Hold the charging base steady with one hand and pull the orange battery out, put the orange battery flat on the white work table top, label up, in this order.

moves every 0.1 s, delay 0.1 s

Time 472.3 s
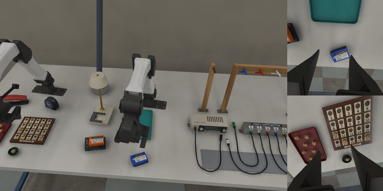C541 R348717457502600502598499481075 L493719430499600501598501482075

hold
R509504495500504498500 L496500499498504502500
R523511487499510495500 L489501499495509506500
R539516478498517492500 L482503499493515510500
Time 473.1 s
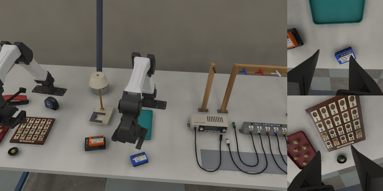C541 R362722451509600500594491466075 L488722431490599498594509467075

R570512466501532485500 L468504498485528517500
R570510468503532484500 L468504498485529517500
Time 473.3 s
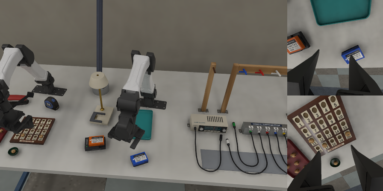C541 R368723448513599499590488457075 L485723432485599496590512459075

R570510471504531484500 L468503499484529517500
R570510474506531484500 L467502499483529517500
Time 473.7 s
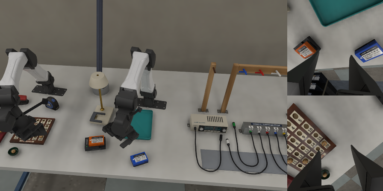C541 R389726441526597497572479433075 L477726434469595492574518435075

R569508481512529484500 L467500500482528516500
R568507483513528484500 L468499502482528516500
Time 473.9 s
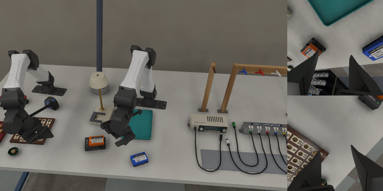C541 R398728440532595498562478425075 L473727435462592490564518426075

R567506485514528484500 L468498503481528516500
R567505487516527485500 L469497504481528516500
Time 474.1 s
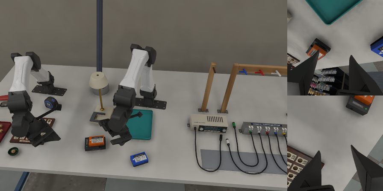C541 R407729439537593500552479417075 L469728436456589490554517418075

R566505489517526485500 L469496505480528516500
R563506492518524486500 L469495505481527516500
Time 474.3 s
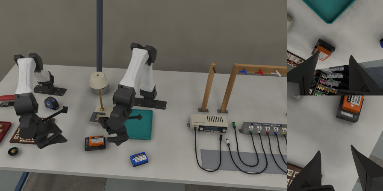C541 R416729438543590501541482411075 L466729437450586490543514411075

R558506494519523487500 L471495506481526515500
R550504494517520489500 L474494505483523514500
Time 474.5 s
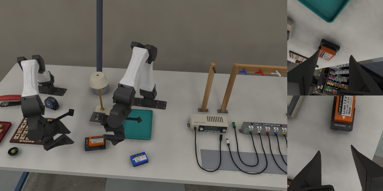C541 R424731438547588504531488406075 L463729439444582490532511406075

R541503494515517491500 L478493505484519512500
R530501494511513493500 L482492503487515510500
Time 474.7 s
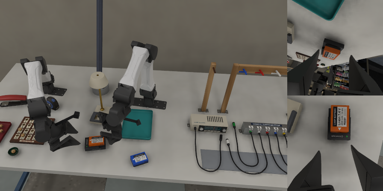C541 R429731438551586506525492403075 L461730440440579491525507403075

hold
hold
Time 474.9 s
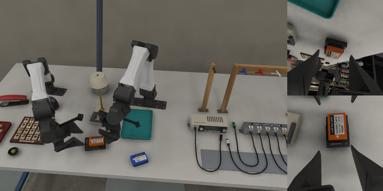C541 R435731438554584508517498401075 L458729441436576491516502401075

R508501495
hold
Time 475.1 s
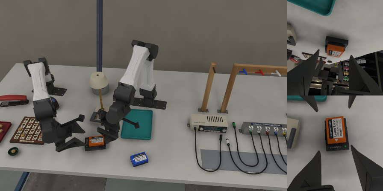C541 R435731437555583508514500401075 L457729440434575491514500401075

R508500497501503497500 L494500501499501503500
R510497497500505495500 L491508502501499503500
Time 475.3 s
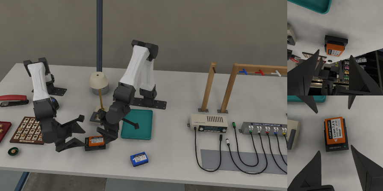C541 R435731437555583508514500401075 L457729440434574490514499401075

R513507498501507495500 L488514501501498503500
R514524502504508496500 L487519500500496502500
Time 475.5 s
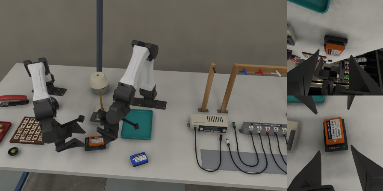C541 R436731437556583507512500401075 L457729440433574490514499401075

R516529503505507497500 L486520498
R517524500 L487521496
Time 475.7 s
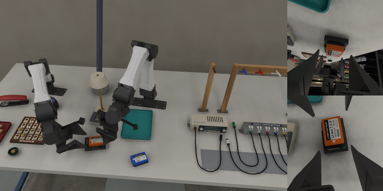C541 R437736438556582507508504400075 L455731441432573489515499401075

R517519498 L488518494
R514519498 L490515494499497500500
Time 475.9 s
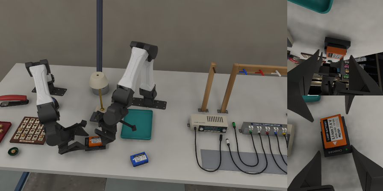C541 R438737438557582507506504400075 L453733441432573489515500401075

R511519501 L493512495
hold
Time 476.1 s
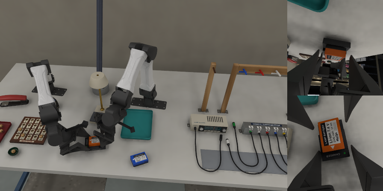C541 R441738437558581505505502400075 L451735439432572488516499401075

hold
hold
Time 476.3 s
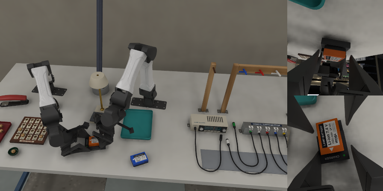C541 R441740436558581504504502400075 L450735439431572487516498401075

R503511505503500499460 L500508501501499499460
R503511505503500499460 L500508502501499499460
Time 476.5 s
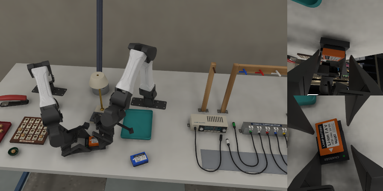C541 R441740436558581504504502400075 L450735438431571487517498401075

R503511505503500499460 L501508502502499499460
R503511505503500499490 L501508502502499498460
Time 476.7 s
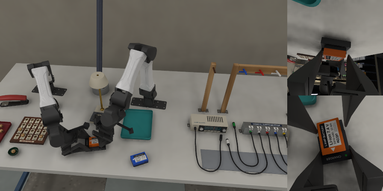C541 R441740436558581504504502400064 L450735439431571487517498401048

R503511505503500499490 L501508502501499498490
R497519506505501503490 L501508502501499498490
R487533508507503508500 L501508502501499498490
R476548511510504514500 L506511503503498496500
R466561515512506520500 L514516506505496493500
R456574520515506525500 L525523511508493488500
R446585526518507531500 L539531516511491482500
R435596531520508536500 L552538524515488476500
R424607537523508542500 L566544532518486470500
R413616543525508547500 L580549540522484464500
R401626550528509553500 L594552547525482458500
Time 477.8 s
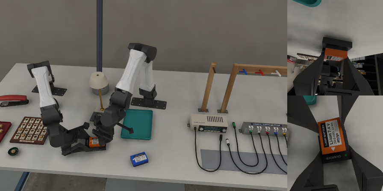C541 R439742436557582505503504400065 L452735438433573486518498402047

R399627551528508554500 L608555556529480452500
R402623549527508552500 L622558565532479446500
R407619546526508550500 L625556567
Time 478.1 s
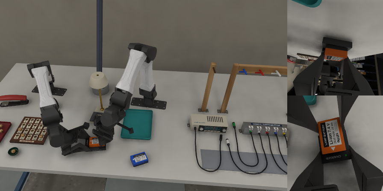C541 R439742436556583505503504400065 L453736438433573486519499402047

R413613543525508547500 L620551565531481450500
R419608540523508544500 L613546562529484454500
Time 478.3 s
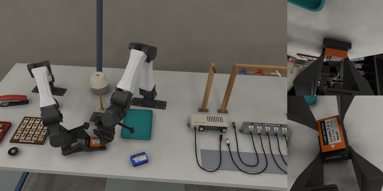C541 R439742436556582505503504400065 L456736439436575486521499402047

R424604537522508542500 L599542558526487461500
R433596532520507537500 L581534550522491469500
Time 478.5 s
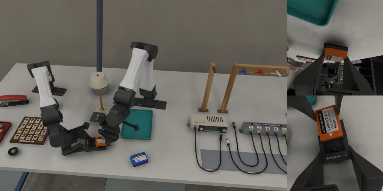C541 R440742436557582505503504400065 L464736440441579485525501403048

R444585527518507532500 L560525540516496479500
R455574522515506527500 L543516532512501487500
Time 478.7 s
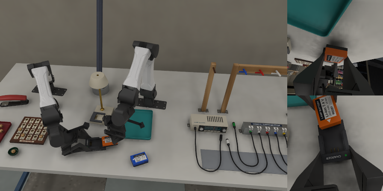C541 R440742436557582505503504400065 L469736441444581484528501404047

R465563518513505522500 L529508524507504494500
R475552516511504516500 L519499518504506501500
